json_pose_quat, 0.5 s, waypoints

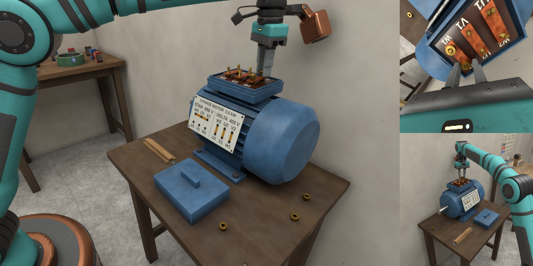R 875 -164 311, 0 0 -100, 28 96 0, 28. Base. Camera 415 -633 489, 41 75 -52, 88 -48 -1
{"arm": {"position": [0.875, -0.164, 0.311], "rotation": [0.001, 0.142, 0.990, -0.002], "gripper": 0.028}, "base": [0.000, 0.000, 0.000]}

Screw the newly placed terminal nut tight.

{"arm": {"position": [0.874, -0.165, 0.311], "rotation": [0.001, 0.379, 0.925, 0.000], "gripper": 0.003}}
